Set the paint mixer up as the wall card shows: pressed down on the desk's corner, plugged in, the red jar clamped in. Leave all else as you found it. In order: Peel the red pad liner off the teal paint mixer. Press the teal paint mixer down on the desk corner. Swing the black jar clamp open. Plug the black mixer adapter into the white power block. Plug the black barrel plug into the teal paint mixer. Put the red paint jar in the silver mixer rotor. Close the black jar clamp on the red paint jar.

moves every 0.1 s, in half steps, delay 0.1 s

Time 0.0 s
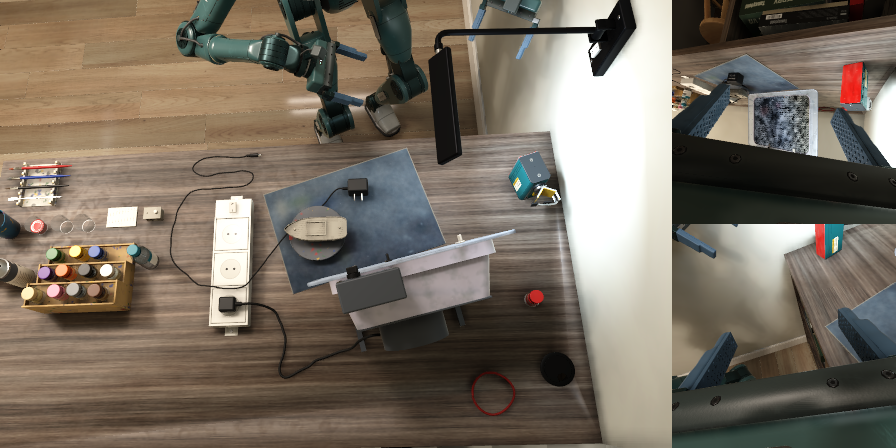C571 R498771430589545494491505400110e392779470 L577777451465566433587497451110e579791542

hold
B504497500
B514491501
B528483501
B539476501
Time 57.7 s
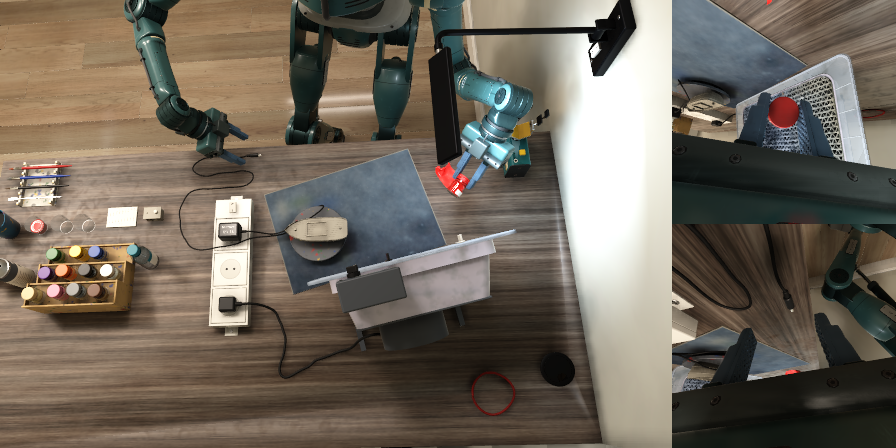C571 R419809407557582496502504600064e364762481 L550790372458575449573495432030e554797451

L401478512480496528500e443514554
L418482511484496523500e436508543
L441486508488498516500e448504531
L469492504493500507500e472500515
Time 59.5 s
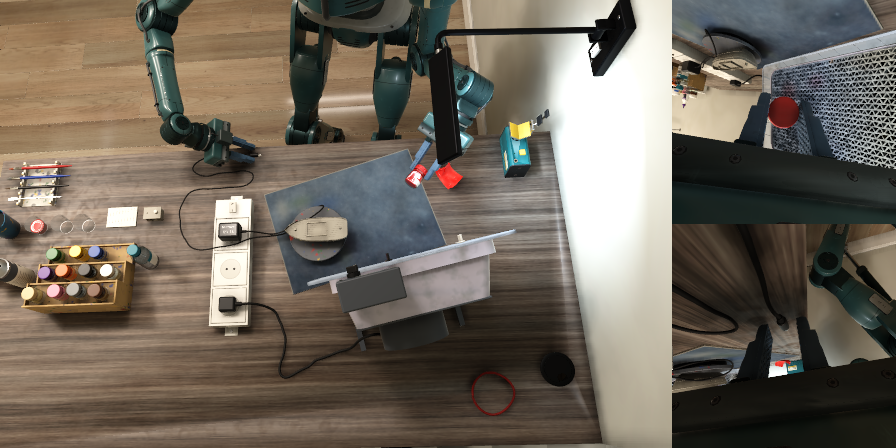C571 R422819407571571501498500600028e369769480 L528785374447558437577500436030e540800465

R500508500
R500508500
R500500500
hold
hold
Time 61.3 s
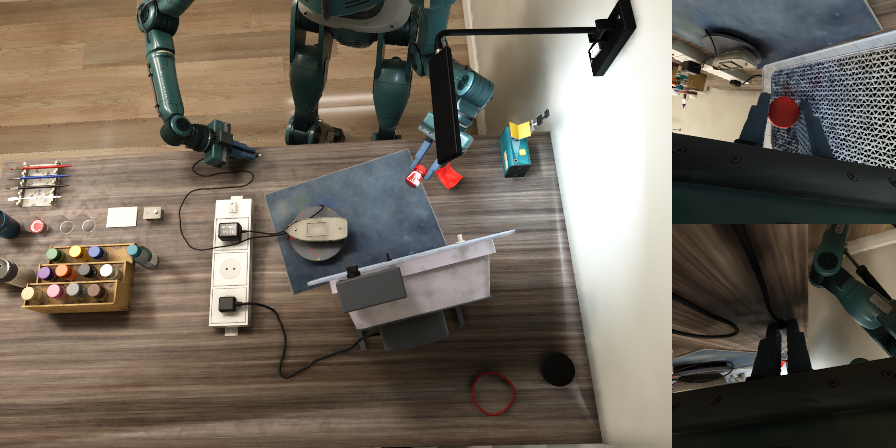C571 R422819407571570501498500600008e369769480 L528785374447558437577500436030e540800465

R507440500494504501500
R526434507482508506500
R549438516469512509500
R568444523456518510500
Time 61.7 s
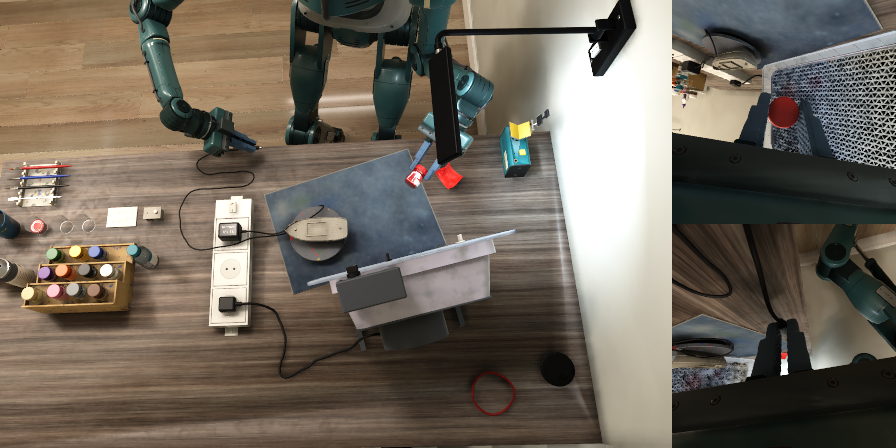C571 R427807408568573491503510600008e366765483 L528785374447558437577500436030e540800465

R568452523454518509500
R544470516472510504500
R516490505
hold
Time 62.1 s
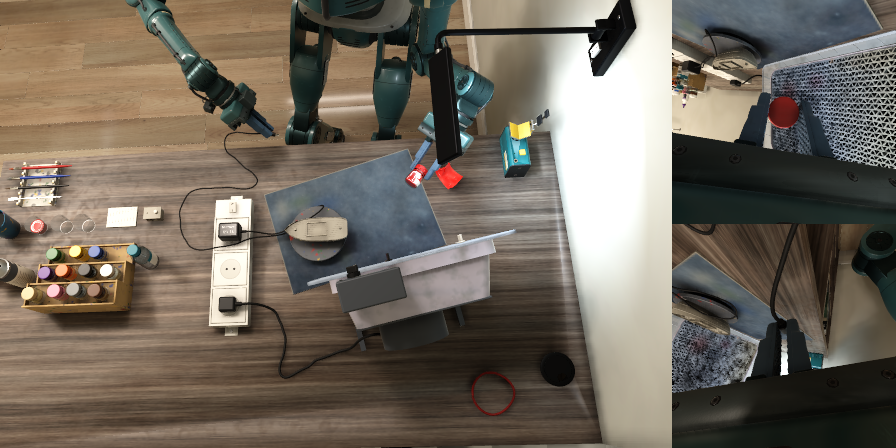C571 R438799412561571466511535593008e362761494 L528785375447557437577500436030e540800465

hold
B500500501
B500500507
B500499518
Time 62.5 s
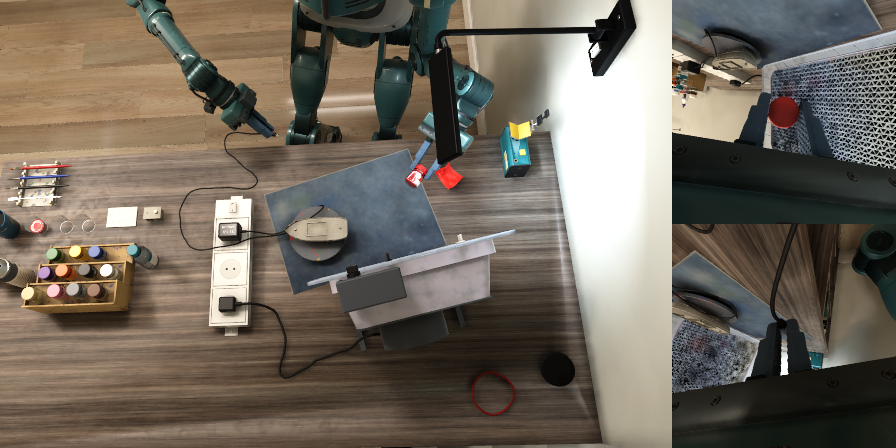C571 R438799412562571467511534593008e362761494 L529785375448558437577500436030e540800465

B500498530
B500498541
B500498551
B500498560
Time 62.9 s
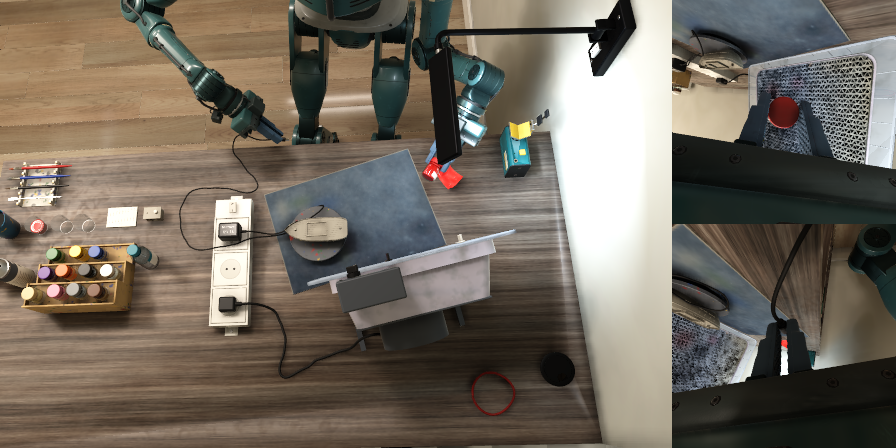C571 R446799408565571473501534594008e362762483 L540785380454558432583500444030e542800470

B500497567
B500496572
B500496574
B501497575
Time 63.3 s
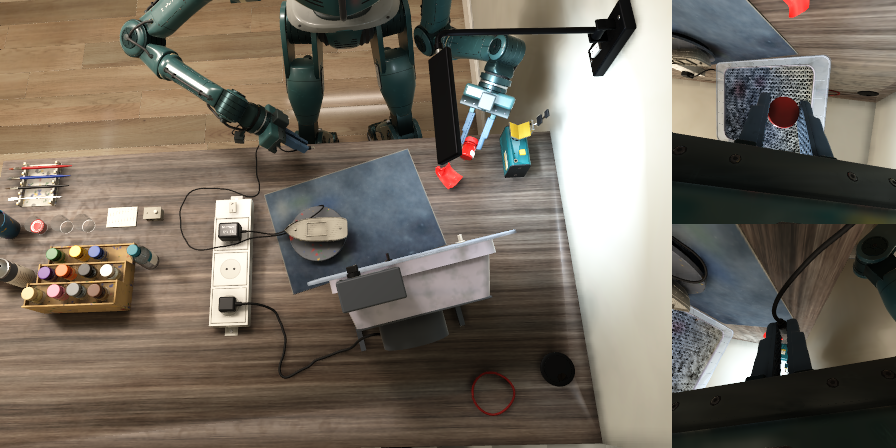C571 R463799401569571488481534592009e365762458 L561785393470557424593500463030e544800482

B501497574
B500497571
B500497566
B500497560
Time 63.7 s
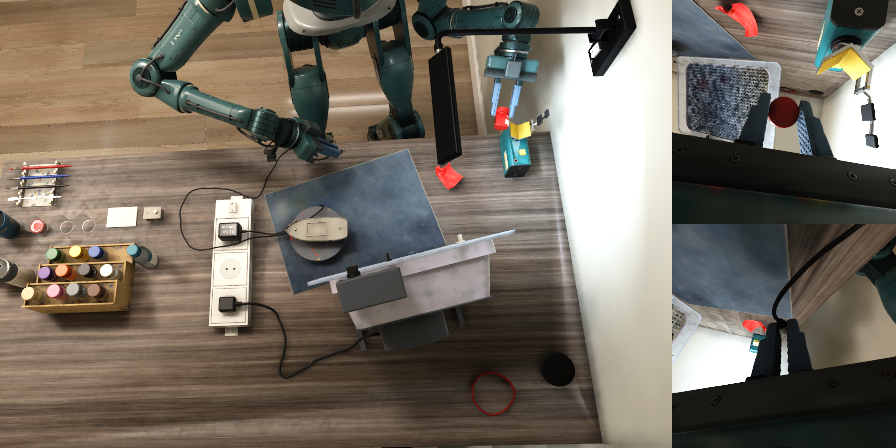C571 R483799398570571503461534586009e375762431 L580785412487557419599500485030e544800495

B500498551
B500498541
B500498531
B500499520
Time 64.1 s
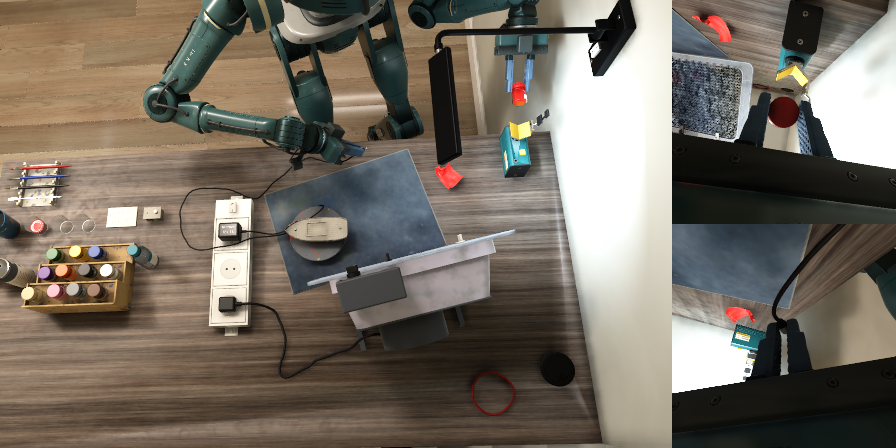C571 R495799398569571513450534580009e385762414 L589785426499557418600500498030e541800504

hold
hold
hold
hold
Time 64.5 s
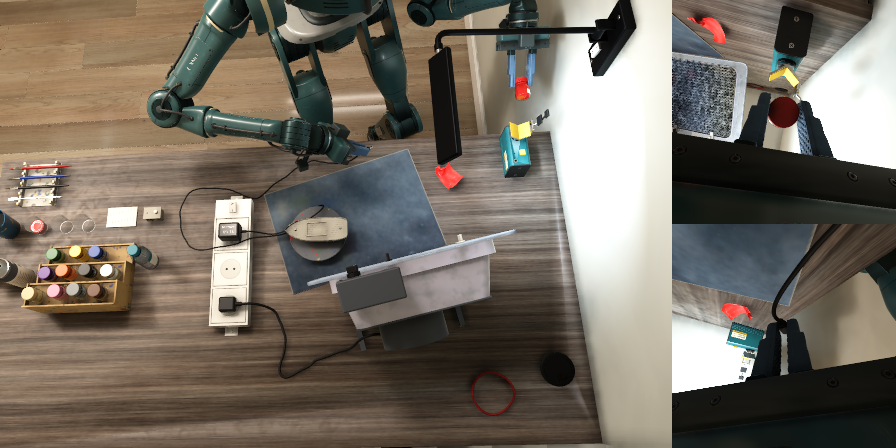C571 R498799399569571515447534578009e388762411 L591785429501558418600500502030e541800506

hold
R524498499487488502500
R550496498472476504500
R576492495456466506500
R591490493446458507500
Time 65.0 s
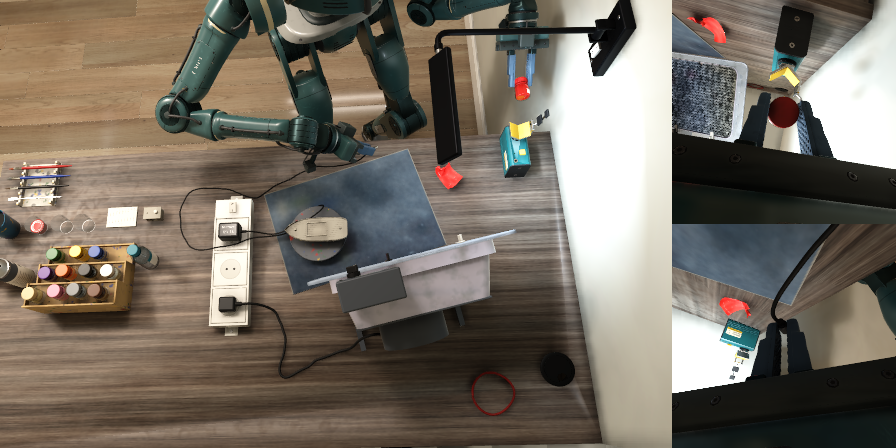C571 R504799399566574514440541569009e394765408 L591785429501558418600500502030e541800506

R600490491442454506500
R601490492442454506500
R600488494444454507500
R600486494444452507500
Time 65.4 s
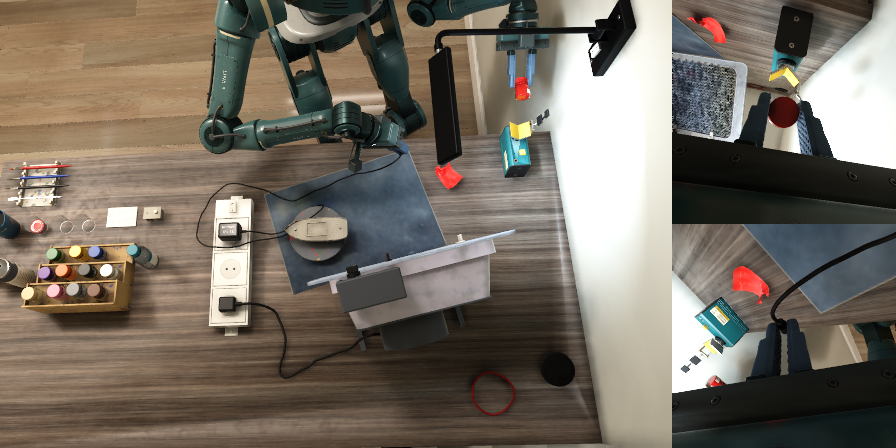C571 R525797397559581502421557523009e419771397 L591785429502558418600500502030e541800506

R601486492442452506500
R601486492442454506500
R603486493442454506500
R603486493444454507500
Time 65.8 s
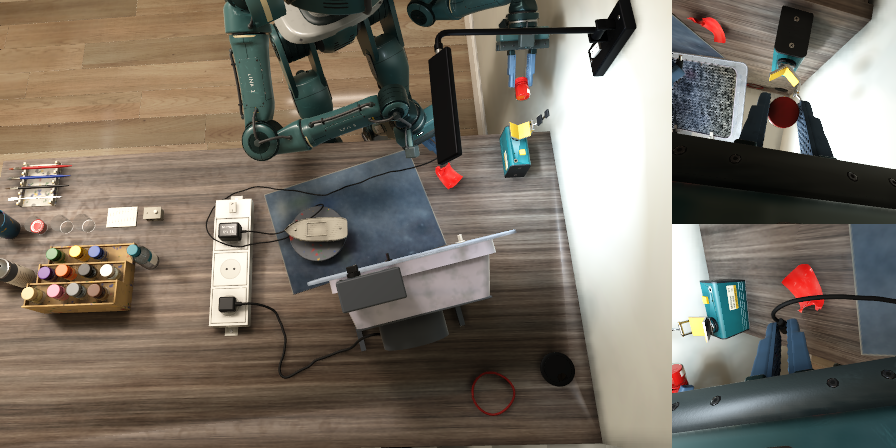C571 R545794395555582488418551475009e445766391 L591785429502558418600500502030e541800506

R603486493445452506500
R603486493445452506500
R600490494447456505500
R593496494455462505500
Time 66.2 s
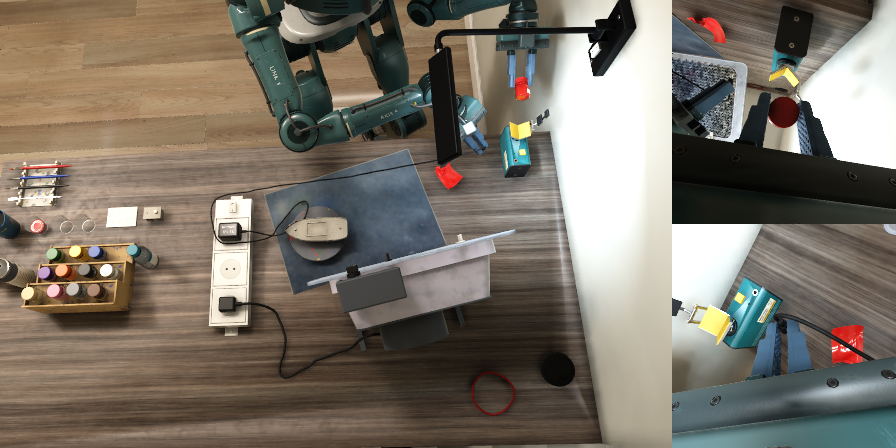C571 R571791393558577471436520426009e466757391 L591785429502558418600500502030e541800506

R571512492473478502500
R547524492491490499500
R529526495
R518520497501500498500
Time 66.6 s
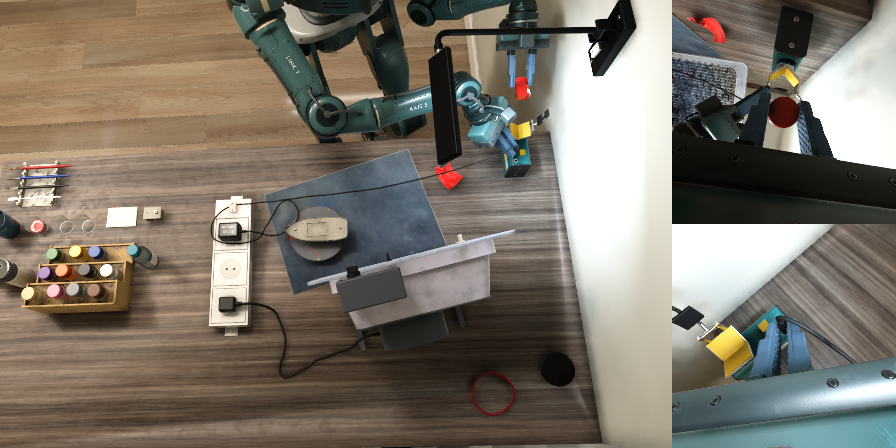C571 R587793391562571466452499412009e479752396 L591785429501558418600500502030e541800506

R510510499
hold
hold
hold
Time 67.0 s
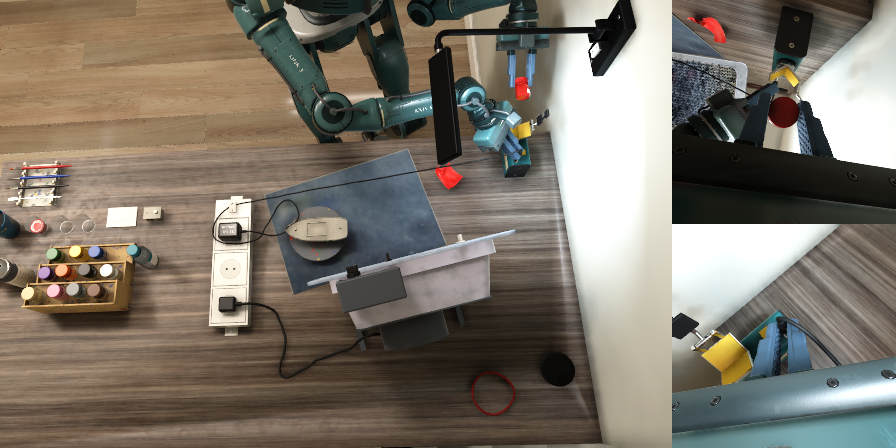C571 R589795391562571466452500412009e481753398 L591785429501558418600500502030e541800506

hold
hold
hold
hold
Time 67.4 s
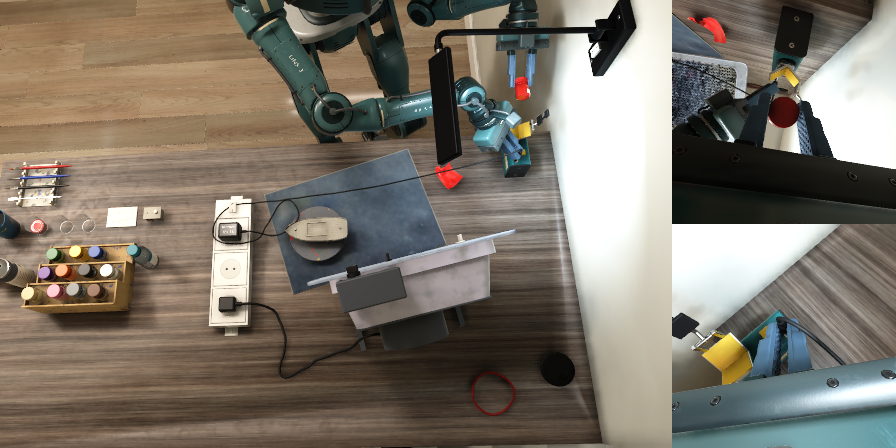C571 R589795391562571466452500412009e481753398 L591785429501558418600500502030e541800506

hold
hold
hold
hold
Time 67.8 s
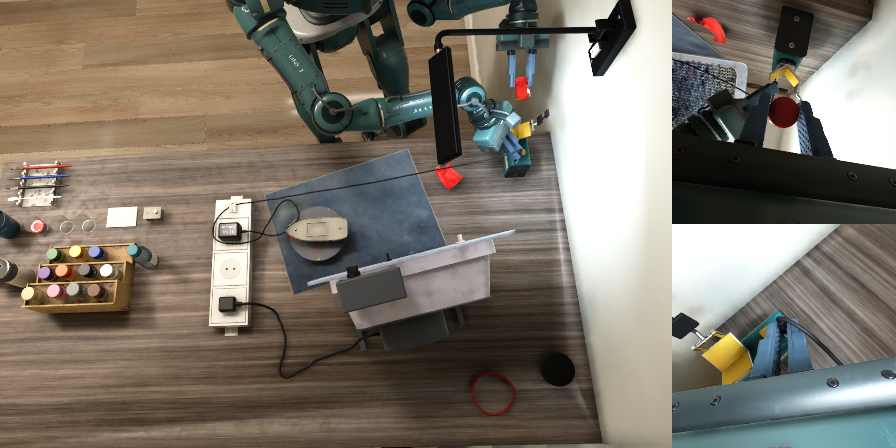C571 R589795391562571466452500412009e481753398 L591785429501558418600500502030e541800506

hold
hold
hold
hold
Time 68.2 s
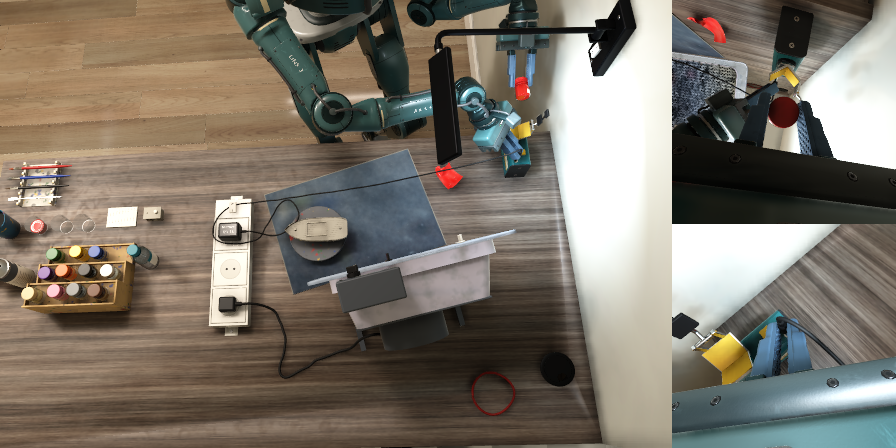C571 R589795391562571466452500412009e481753398 L591785429501558418600500502030e541800506

hold
hold
hold
hold
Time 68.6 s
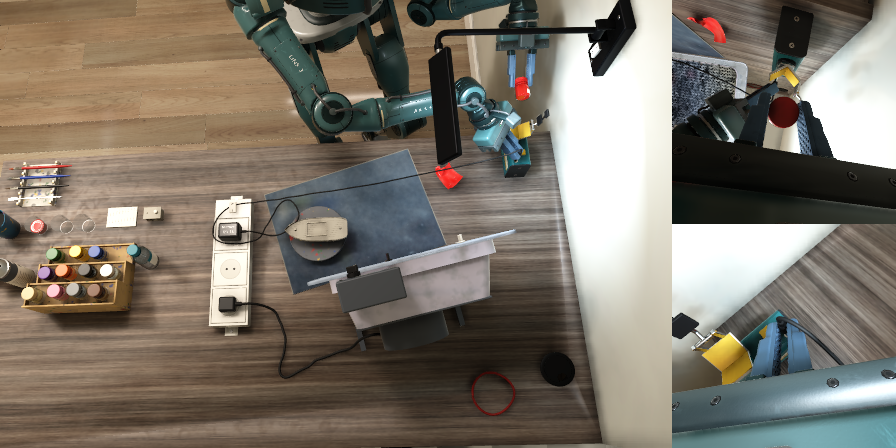C571 R589795391562571466452500412009e481753398 L591785429501558418600500502030e541800506

R500502500
R501506498
R501508498
R500510500
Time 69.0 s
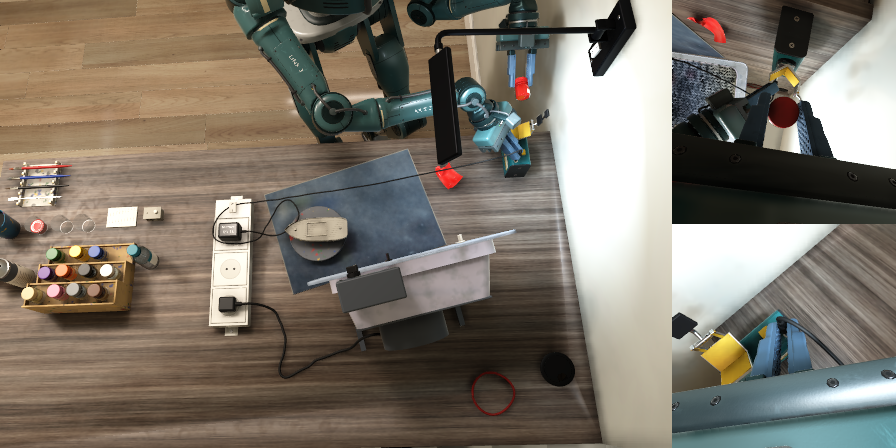C571 R589796390562571466452500413009e481753398 L591785429501558418600500502030e541800506

R500510500
R500506500
R499504502
R501504503
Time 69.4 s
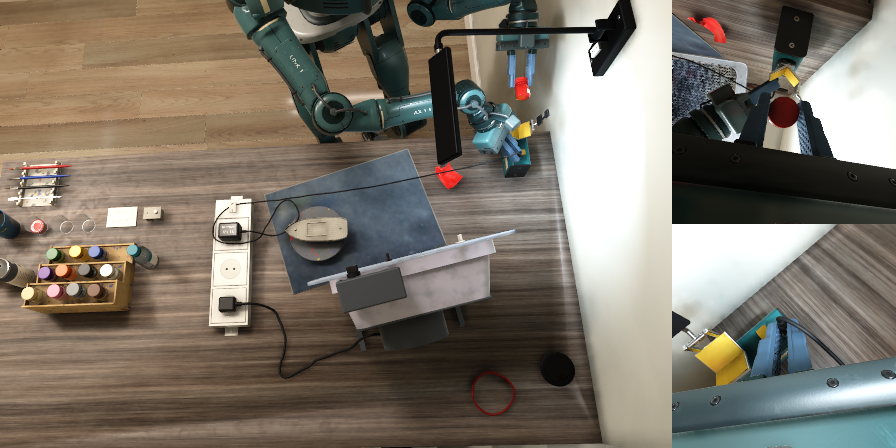C571 R590797390562570466452500412009e481754398 L591785429501558418600500502030e541800506

R500506504
R498506503
R497506501
R498504499
